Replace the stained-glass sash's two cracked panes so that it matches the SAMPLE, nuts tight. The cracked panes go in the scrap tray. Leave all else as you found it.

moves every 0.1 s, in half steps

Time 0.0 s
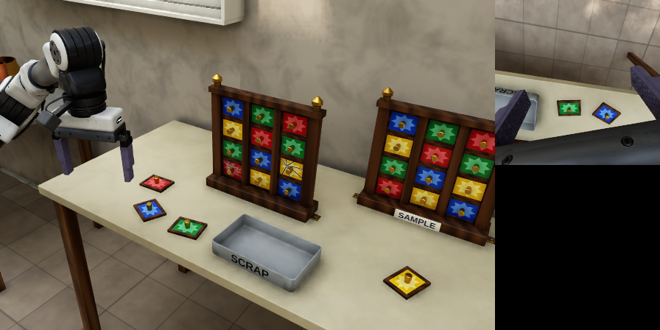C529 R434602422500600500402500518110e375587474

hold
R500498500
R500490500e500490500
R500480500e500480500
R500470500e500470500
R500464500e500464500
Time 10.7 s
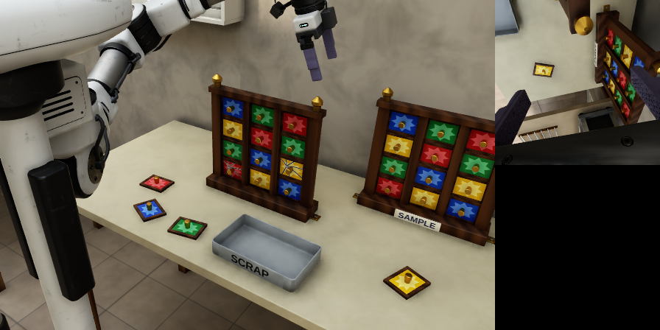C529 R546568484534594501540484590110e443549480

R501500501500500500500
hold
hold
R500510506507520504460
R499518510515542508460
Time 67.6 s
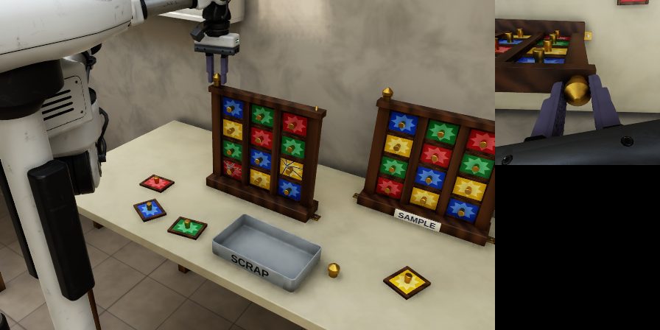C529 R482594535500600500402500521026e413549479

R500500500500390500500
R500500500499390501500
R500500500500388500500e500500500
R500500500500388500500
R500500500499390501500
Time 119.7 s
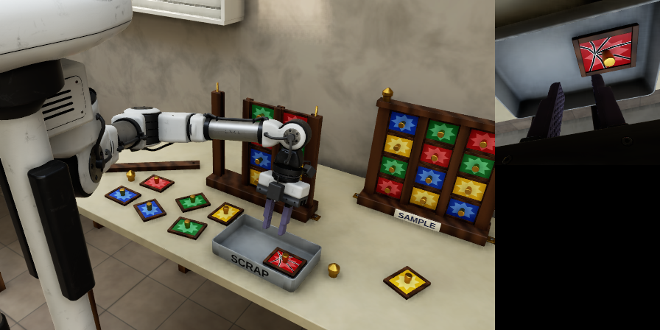C529 R517656453484596477582500443031e441605483

R395504557e386464513
R391504558499498501500e383464505
R388504558499496501500e385484491
R390504560e386492481
R390504560500498500500e389488473
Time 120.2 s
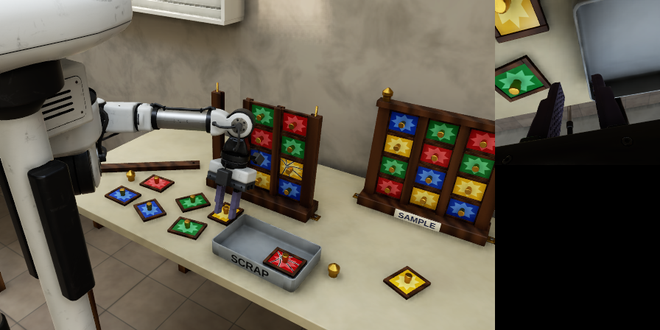C529 R487657469485596476584500446031e409599483

R390504560500498500500e395486467
R390504560500496503500
R393504560
R398504559500498500500
R407504559500498500500e439488464
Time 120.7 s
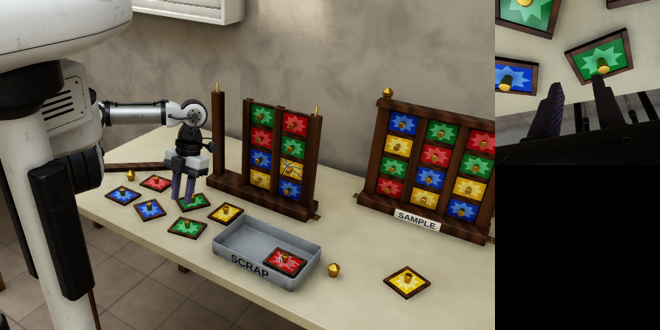C529 R458658485485596475585500448031e383597472

R420500560e455480473
R433498563499498501500e471484482
R443498567500496500500e482486490
R452496572
R462494579501498501500
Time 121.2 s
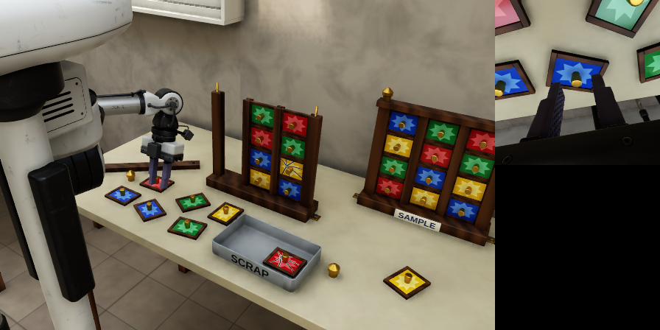C529 R443658502486596475587499450031e375593468

R471492584
R479492586
R489490587500498500500
R498488587e552484535
R502490582
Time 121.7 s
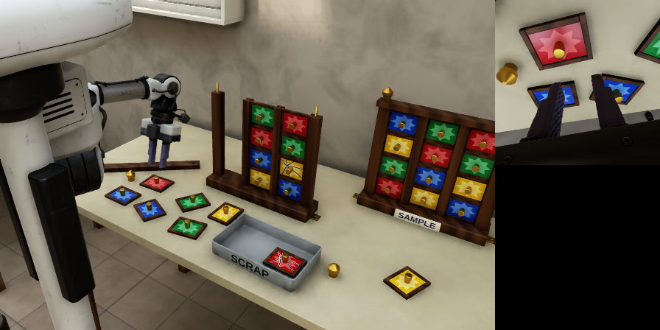C529 R438655525486595474587499451031e385590474

R503492562
R503494538
R502498518
R500500506
hold
hold
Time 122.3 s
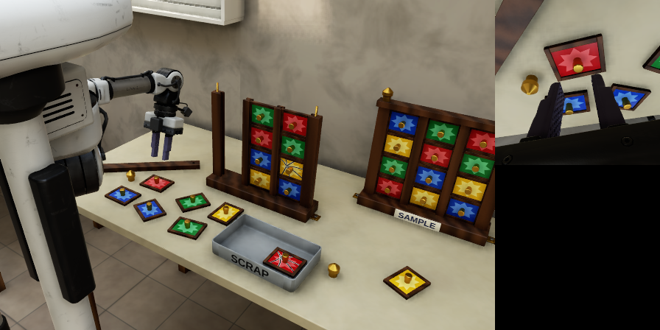C529 R438654535486596474587500451031e392589478

R498510496
R495524493
R491544486
R489558479e485522489
R489556479
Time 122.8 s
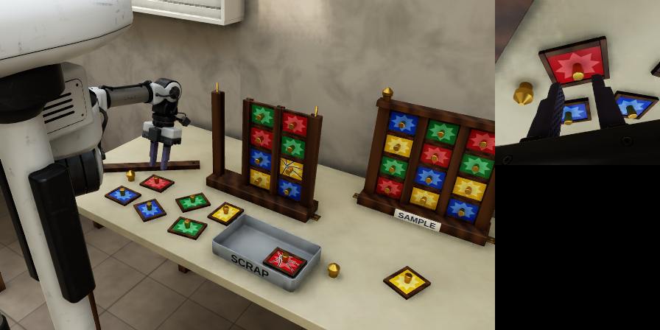C529 R436663532486596474587500451031e390593476

R492546485
R495536490
R496524496
R497512497
hold
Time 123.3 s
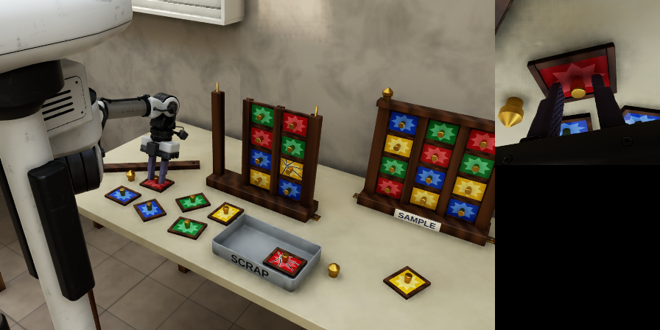C529 R435671529486596475587500451031e388597475

hold
R500498500500500500469
hold
hold
hold
hold
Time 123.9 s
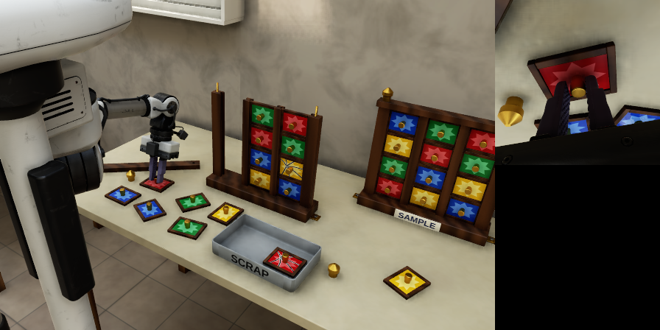C529 R435671529486596475587500451019e388597475

hold
hold
hold
R500488500
R503470500501500499500
R510444498505500497500
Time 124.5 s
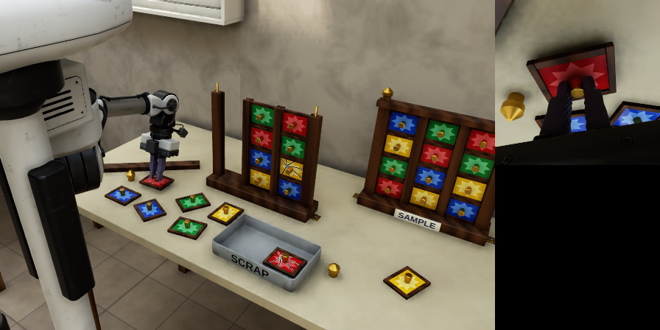C529 R435669529486596475587500451014e387596475

R521424495511500494500e475464491
R539414492526500483500e455462478
R556416488540502474500e443478465
R566416486546502469500e441490458
R567414488549502466500e447496458
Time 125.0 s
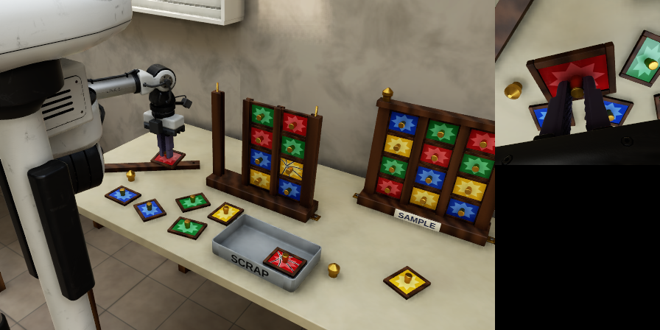C529 R447646527503600503587499450014e375589468

R567414488552502466500e450500457
R566412489552502466500
R566410489551502467500
R567408488552502469500
R566408486552502469500
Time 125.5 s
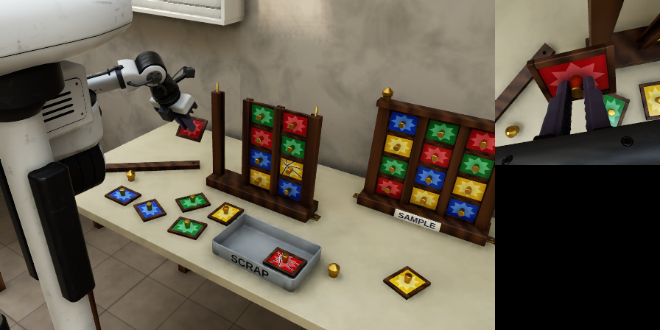C529 R465621524532581549585497447014e365591459

R563406487552502469500
R564406485552502469500
R563406484552500469500
R559412485545500473500
R553424491534500480500
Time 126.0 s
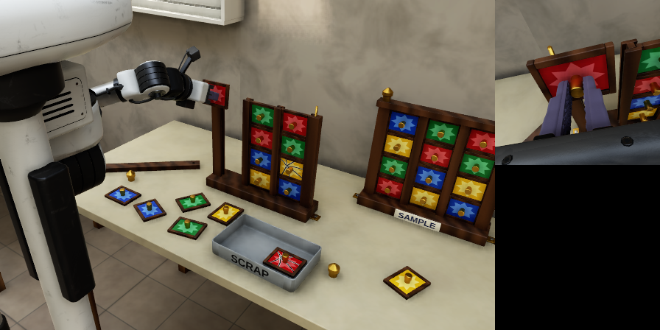C529 R481598520549542576584499446014e368601459

R549452512522500487500
R546478530511500494500
R533496535
R518504527
R508504515
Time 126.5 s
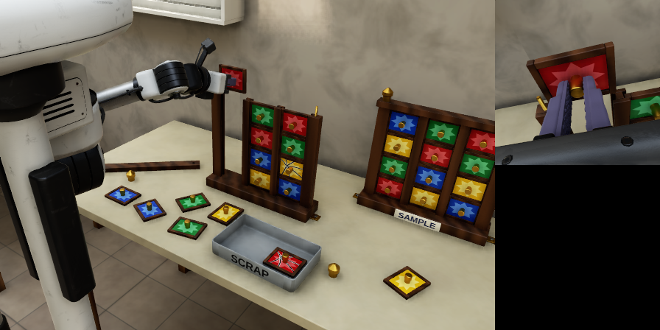C529 R492589525552527581584499446014e377602467

hold
hold
hold
R500504500
R500510500
R499514499
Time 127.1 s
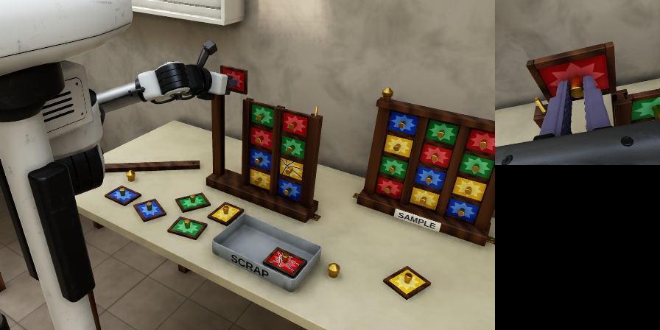C529 R493590526552527581584499446014e377603467

R499516499
R500516500
R500512500
R500506500
hold
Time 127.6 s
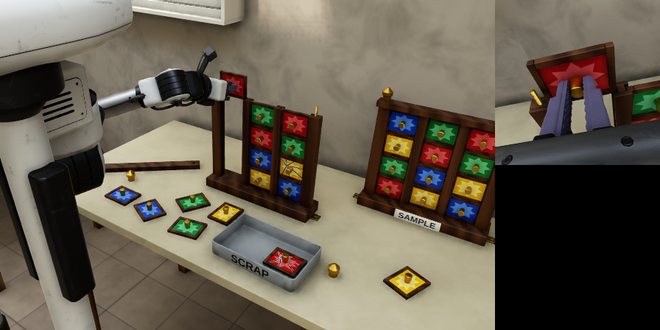C529 R492594526552527581584500446014e377605466

hold
R500514500
R500532500
R500560500
R500582500e500562470
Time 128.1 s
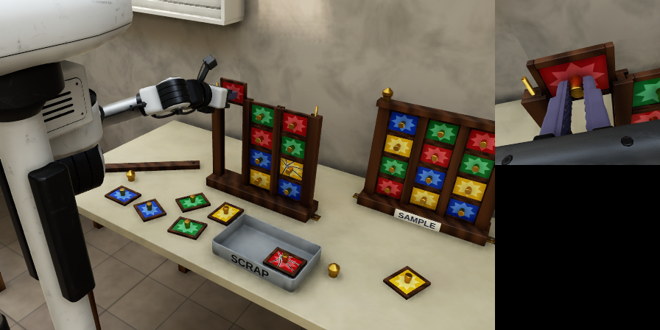C529 R493601526552528581584499446014e376610463

R500598500e502572462
R500606500e501570457
R500610500e502566456
R499608499499500501500e503562455
R499608499
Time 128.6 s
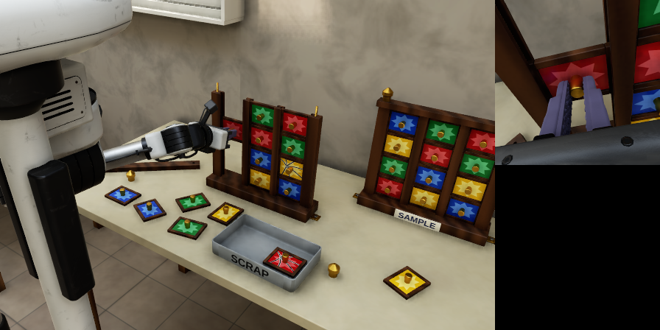C529 R493630526552528581584500446014e377629452

R500606500
R500600500
R500588500e513546461
R500564500
R499542499
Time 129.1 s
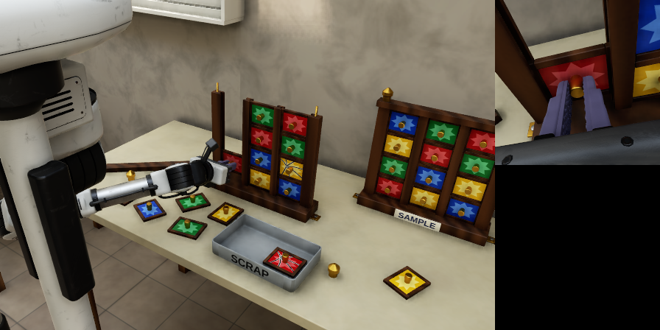C529 R493653526552528581584500446014e380642441

R499528499
R500522500500500500517
R500512500
hold
hold
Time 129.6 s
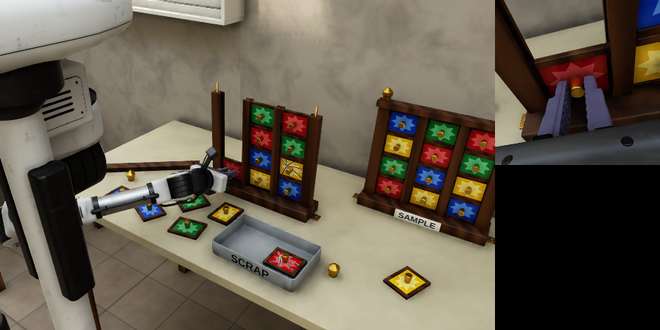C529 R493659525552528580584500446017e380644439

R500500500
hold
hold
hold
hold
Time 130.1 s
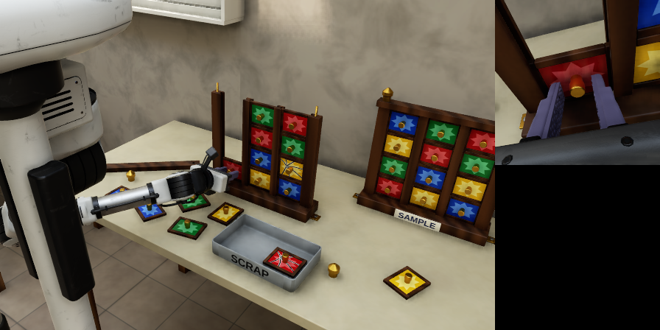C529 R493659525552528581584500446031e380644439

R492496491
R486492480497500500500
R479492473486500498500
R474494472470498495500
R475500477452496494500e468444530
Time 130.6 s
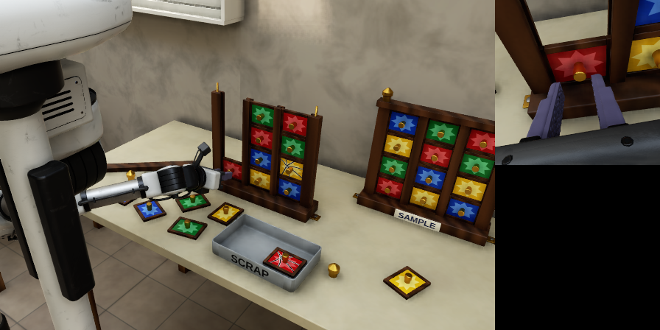C529 R488658520552536577584492447031e374639439

R478504480439494493500e474432547
R479506481435490495500
R479504484435486498500
R477504487433482499500
R475502486435480501500
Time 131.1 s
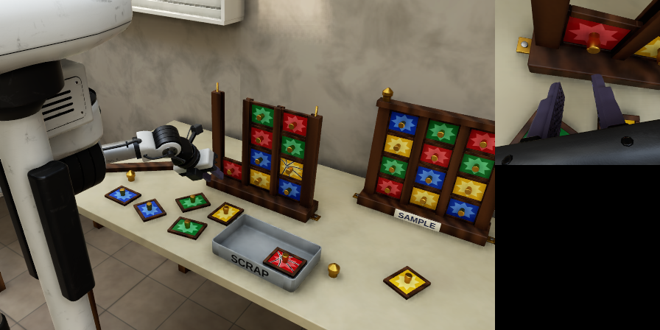C529 R482659516547573550588463471031e371621452

R474502484437478505500
R474502484438476509500
R474500484438474512500
R474498484440472516500
R472496486442470520500
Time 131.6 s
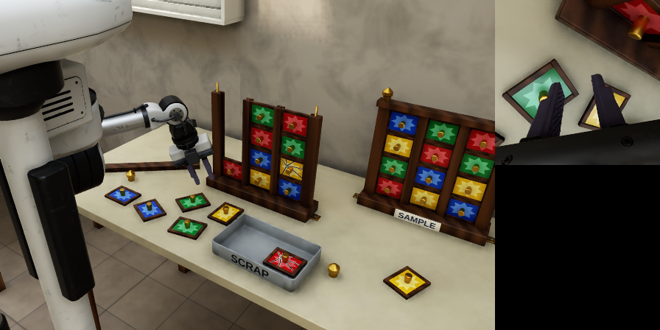C529 R474659511530595505593470520031e377611463

R472494486443470524500
R469494486449472527500
R467492486458476526500
R468492490475486516500
R474494496490494505500
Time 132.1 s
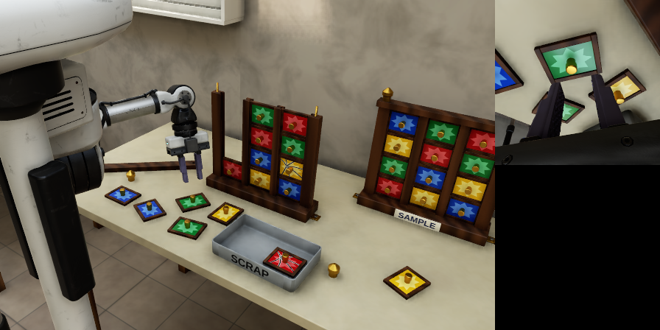C529 R465657508513596474589499545031e385605471

R483496498
hold
hold
hold
R501510499e501498501
R503522494e500500500
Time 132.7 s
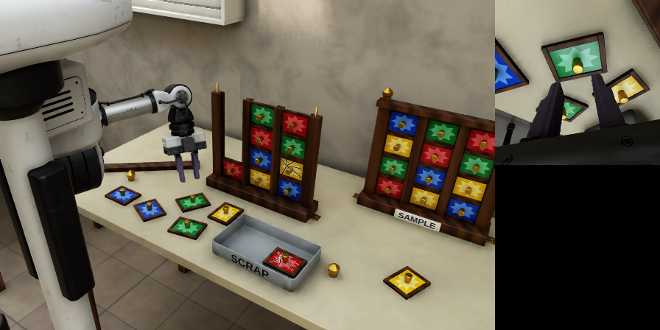C529 R464657508513596474589500545031e383605470

R505538491e501516496
R506550487
R506548487
R505538488
R504528493
